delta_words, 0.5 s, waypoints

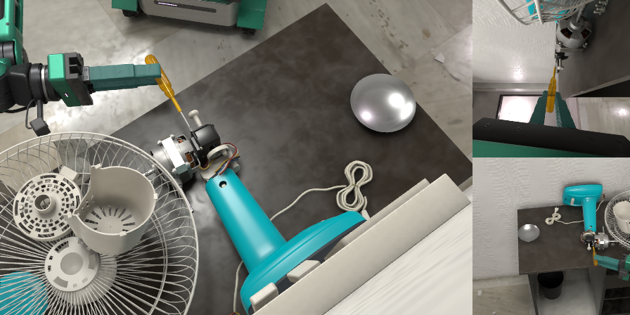R -147 820 458, 99 6 13, -8 99 11, 19. Camera 901, 0 94 35, 100 0 0

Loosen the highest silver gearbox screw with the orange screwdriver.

R right 4 up 2 near 2 tipnear 15 ccw 4 tipleft 26 close 19
